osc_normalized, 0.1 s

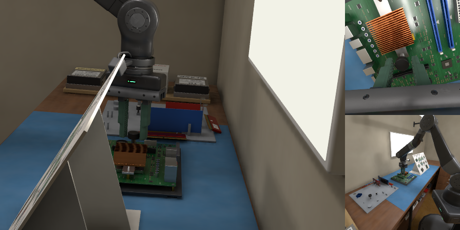R 458 -378 838, 0 -1 -100, -64 76 -1, 31. Base. Camera -111 -1315 1171, 56 79 -26, 83 -56 7

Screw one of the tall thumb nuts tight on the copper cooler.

[0.000, 0.000, 0.000, 0.000, 0.000, 0.354, 0.44, 0.000, 0.000, 0.000]
